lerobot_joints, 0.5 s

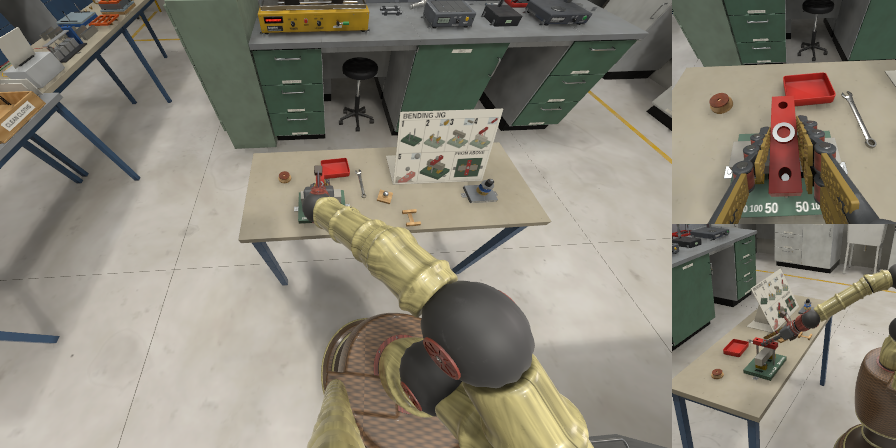R joints -39 -39 96 66 -70 25 -93, 589 312 912, 78 12 -62, 16 -99 1, 31. Torso joints 82. Base. Camera 43 201 1558, 51 5 -86, 10 -100 0
{"j1.pos": -39.0, "j2.pos": -39.3, "j3.pos": 96.3, "j4.pos": 65.8, "j5.pos": -69.8, "j6.pos": 25.0, "j7.pos": -93.1, "grip.pos": 24, "t1.pos": 82.4, "forward.pos": 0.0, "left.pos": 0.0, "turn_left.pos": 0.0}

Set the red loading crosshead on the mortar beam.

{"j1.pos": -39.1, "j2.pos": -38.5, "j3.pos": 96.4, "j4.pos": 66.3, "j5.pos": -73.2, "j6.pos": 24.6, "j7.pos": -89.4, "grip.pos": 16, "t1.pos": 82.5, "forward.pos": 0.0, "left.pos": 0.0, "turn_left.pos": 0.0}
